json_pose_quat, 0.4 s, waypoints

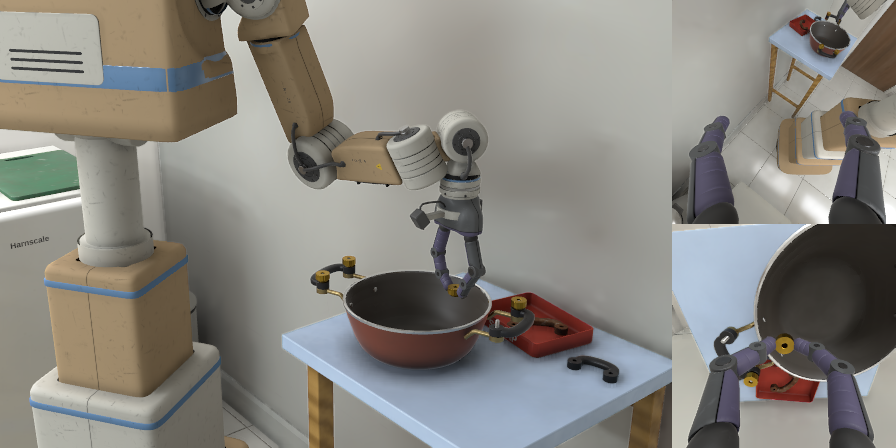R 32 -587 936, 0 0 -100, 64 77 0, 17, tips 0 -16 145, 0 17 146. L 360 97 1129, -9 -74 -66, -98 -5 19, 126, tips 0 75 146, 0 -74 147. Base. Camera -1151 -808 1459, 89 31 -33, 33 -94 -1
{"right": {"position": [0.032, -0.587, 0.936], "rotation": [0.002, 0.338, 0.941, 0.001], "gripper": 0.017, "thumb": [0.000, -0.016, 0.145], "index": [0.000, 0.017, 0.146]}, "left": {"position": [0.360, 0.097, 1.129], "rotation": [0.342, 0.685, -0.600, 0.230], "gripper": 0.126, "thumb": [0.000, 0.075, 0.146], "index": [0.000, -0.074, 0.147]}, "base": [0.000, 0.000, 0.000]}

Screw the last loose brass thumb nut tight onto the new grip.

{"right": {"position": [0.004, -0.643, 0.946], "rotation": [-0.001, 0.205, 0.979, 0.000], "gripper": 0.003, "thumb": [0.000, -0.001, 0.139], "index": [0.000, -0.007, 0.136]}, "base": [0.001, 0.000, 0.001]}
